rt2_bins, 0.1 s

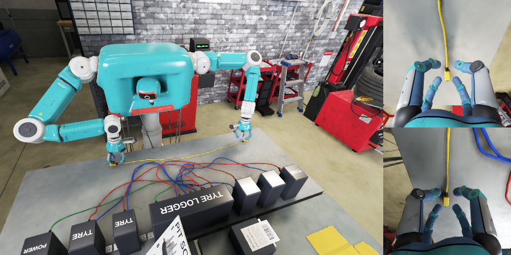R 207 -213 863, 0 -7 -100, 68 -73 5, 36, tips 0 -25 123, 25 0 123, 0 25 123, -25 0 123. L 239 506 863, 1 7 -100, -70 -71 -5, 37, tips 0 25 123, 25 0 123, 0 -25 123, -25 0 123. Base. Camera 960 -128 1591, -74 30 -60, 34 94 6

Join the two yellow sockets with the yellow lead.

0 128 127 124 128 128 126 182 128 128 128 128 128 128 128 128 128 128 128 128 128 130 124 128 129 131 180 128 128 128 128 128 128 128 128 128 128 128 128 128 128 128
